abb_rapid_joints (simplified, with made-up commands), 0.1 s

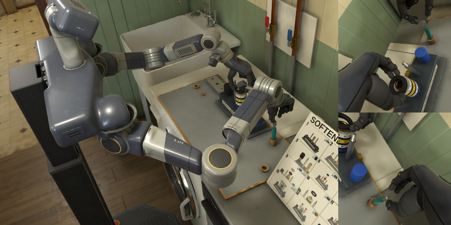R joints 43 83 -79 73 81 -62 -2, 629 -202 1007, 0 0 -100, 87 50 0, 21, tips 15 29 125, 23 64 125, 6 65 126, -10 40 66, -22 39 59. L joints 14 71 -57 70 56 -75 4, 614 3 1016, 0 0 -100, -76 65 0, 40, tips 15 -16 124, 24 -70 125, 6 -73 125, -10 -41 62, -22 -40 56. Torso joints 588. Base. Camera 44 -940 1839, 20 74 -64, 92 -37 -15
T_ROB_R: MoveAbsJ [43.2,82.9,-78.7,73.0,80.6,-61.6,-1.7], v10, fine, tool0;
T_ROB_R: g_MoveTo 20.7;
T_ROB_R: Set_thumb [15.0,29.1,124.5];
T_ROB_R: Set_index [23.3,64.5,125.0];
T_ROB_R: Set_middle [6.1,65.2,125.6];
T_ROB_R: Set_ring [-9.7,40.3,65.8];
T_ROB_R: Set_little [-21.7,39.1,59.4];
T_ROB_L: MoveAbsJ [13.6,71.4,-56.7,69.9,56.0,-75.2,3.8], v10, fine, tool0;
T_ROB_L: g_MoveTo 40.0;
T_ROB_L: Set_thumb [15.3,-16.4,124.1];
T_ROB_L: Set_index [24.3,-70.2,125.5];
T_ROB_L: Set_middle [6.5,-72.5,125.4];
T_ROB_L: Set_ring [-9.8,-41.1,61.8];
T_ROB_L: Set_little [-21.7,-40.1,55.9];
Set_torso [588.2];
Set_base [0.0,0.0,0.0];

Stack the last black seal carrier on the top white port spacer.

T_ROB_R: Set_thumb [15.2,28.7,124.2];
T_ROB_R: Set_index [23.3,64.6,125.0];
T_ROB_R: Set_middle [6.0,65.4,125.5];
T_ROB_R: Set_ring [-9.7,40.2,66.4];
T_ROB_R: Set_little [-21.4,39.3,60.0];
T_ROB_L: MoveAbsJ [12.9,71.6,-56.3,68.6,56.6,-75.0,3.5], v60, fine, tool0;
T_ROB_L: g_MoveTo 24.9;
T_ROB_L: Set_thumb [15.0,-22.5,124.3];
T_ROB_L: Set_index [23.8,-68.0,125.5];
T_ROB_L: Set_middle [6.4,-70.5,124.9];
T_ROB_L: Set_ring [-9.8,-41.3,61.7];
T_ROB_L: Set_little [-21.5,-40.1,55.9];
